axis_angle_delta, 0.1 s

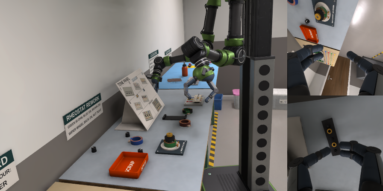R 525 -223 48, 21 3 -98, -24 -97 -8, 19, tips 0 -18 129, 12 17 131, -12 18 131. L 345 557 230, 31 39 -87, -94 24 -23, 56, tips 0 37 134, 12 -36 136, -12 -36 136. Base. Camera 535 1616 572, 3 -96 -28, -100 -1 -9

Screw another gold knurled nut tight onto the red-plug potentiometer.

right position: 3.5 0.1 -1.0; rotation: -0.09 0.97 -0.24 11.2; gripper: 1.9; thumb: 0.0 0.0 -0.1; index: 0.0 0.0 0.0; middle: 0.0 0.0 0.0
left position: 0.1 0.0 0.0; gripper: 5.5; thumb: 0.0 -0.1 0.0; index: 0.0 0.0 0.0; middle: 0.0 0.0 0.0
base: 0.0 0.0 0.0
